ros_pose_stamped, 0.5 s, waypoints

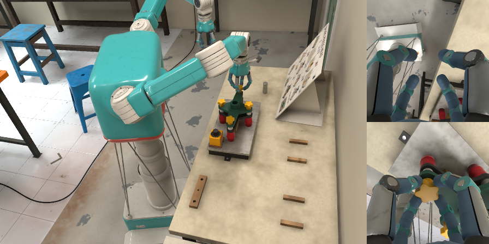R 451 8 161, -1 -1 -100, -42 -91 1, 27, tips 0 -19 123, 19 0 123, 0 22 123, -19 0 123. L 338 323 212, -1 0 -100, 77 63 -1, 41, tips 0 27 123, 27 0 123, 0 -27 123, -27 0 124. Base. Camera 290 -1119 983, -7 75 -66, 99 -2 -13
right_pose: {position: {x: 0.4514, y: 0.0081, z: 0.1611}, orientation: {x: 0.977, y: -0.213, z: -0.004, w: 0.004}}
right_gripper: {position: 0.0274}
right_thumb: {thumb_x: 0.0000, thumb_y: -0.0188, thumb_z: 0.1228}
right_index: {index_x: 0.0189, index_y: 0.0000, index_z: 0.1234}
right_middle: {middle_x: 0.0000, middle_y: 0.0220, middle_z: 0.1227}
right_ring: {ring_x: -0.0187, ring_y: 0.0000, ring_z: 0.1235}
left_pose: {position: {x: 0.3377, y: 0.3235, z: 0.2115}, orientation: {x: -0.429, y: -0.903, z: 0.004, w: 0.004}}
left_gripper: {position: 0.0405}
left_thumb: {thumb_x: 0.0000, thumb_y: 0.0271, thumb_z: 0.1229}
left_index: {index_x: 0.0274, index_y: 0.0000, index_z: 0.1231}
left_middle: {middle_x: 0.0000, middle_y: -0.0269, middle_z: 0.1228}
left_ring: {ring_x: -0.0271, ring_y: 0.0000, ring_z: 0.1235}
base: {forward: 0.0000, left: 0.0000, turn_left: 0.000}

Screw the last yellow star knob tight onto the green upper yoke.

right_pose: {position: {x: 0.4442, y: -0.0066, z: 0.1591}, orientation: {x: 0.977, y: -0.214, z: -0.002, w: 0.004}}
right_gripper: {position: 0.0321}
right_thumb: {thumb_x: 0.0000, thumb_y: -0.0217, thumb_z: 0.1224}
right_index: {index_x: 0.0223, index_y: 0.0000, index_z: 0.1230}
right_middle: {middle_x: 0.0000, middle_y: 0.0234, middle_z: 0.1224}
right_ring: {ring_x: -0.0211, ring_y: 0.0000, ring_z: 0.1231}
left_pose: {position: {x: 0.3374, y: 0.3234, z: 0.2116}, orientation: {x: -0.429, y: -0.903, z: 0.004, w: 0.004}}
left_gripper: {position: 0.0412}
left_thumb: {thumb_x: 0.0000, thumb_y: 0.0271, thumb_z: 0.1238}
left_index: {index_x: 0.0280, index_y: 0.0000, index_z: 0.1230}
left_middle: {middle_x: 0.0000, middle_y: -0.0270, middle_z: 0.1227}
left_ring: {ring_x: -0.0268, ring_y: 0.0000, ring_z: 0.1235}
